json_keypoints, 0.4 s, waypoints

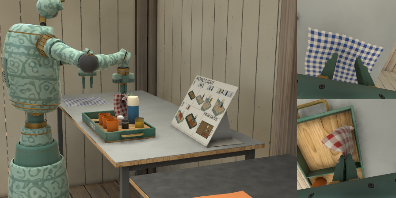R 432 -341 151, 1 0 -100, 100 2 1, 3. L 365 216 121, -1 -1 -100, -100 -2 1, 39. Base. Camera -256 -2447 556, 36 91 -19, 93 -37 0
{"right": {"points": [431.4, -340.8, 271.1, 420.8, -341.5, 151.0, 443.4, -341.1, 151.2]}, "left": {"points": [366.1, 216.3, 241.0, 335.4, 215.0, 121.3, 394.7, 216.1, 120.8]}, "base": [0.0, 0.0, 0.000]}

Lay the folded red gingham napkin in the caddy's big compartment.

{"right": {"points": [333.3, -343.8, 193.0, 339.5, -343.1, 72.8, 359.7, -342.8, 75.5]}, "left": {"points": [365.7, 216.5, 241.2, 335.0, 215.2, 121.5, 394.3, 216.3, 121.0]}, "base": [0.0, 0.1, 0.000]}
